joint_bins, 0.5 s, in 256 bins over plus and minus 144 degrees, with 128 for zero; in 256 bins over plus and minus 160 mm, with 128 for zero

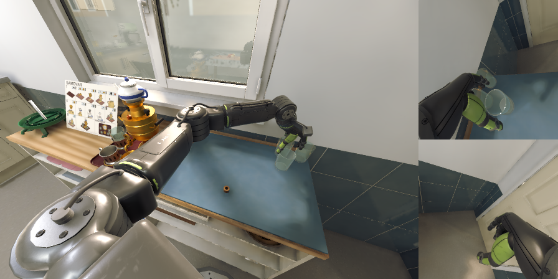R joints 126 93 -87 125 78 -104 53, 341 -443 302, -1 -1 -100, 88 -48 0, 38, tips 15 10 124, 15 84 125, 6 43 74, -10 40 66, -22 39 60. L joints 86 19 -83 63 78 -58 9, 645 43 132, -1 1 -100, -81 59 2, 91, tips 15 6 124, 24 -100 125, 6 -100 125, -10 -40 66, -21 -39 60. Torso joints 335. Base. Head 37 40. Camera 90 48 553, 61 46 -64, 60 -80 0

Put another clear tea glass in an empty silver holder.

128 128 128 128 128 128 128 101 128 128 128 128 128 128 128 128 128 128 128 128 128 128 128 128 127 128 127 128 128 127 243 128 128 128 128 128 128 128 128 128 128 128 128 128 128 128 128 128 128 128 128 128
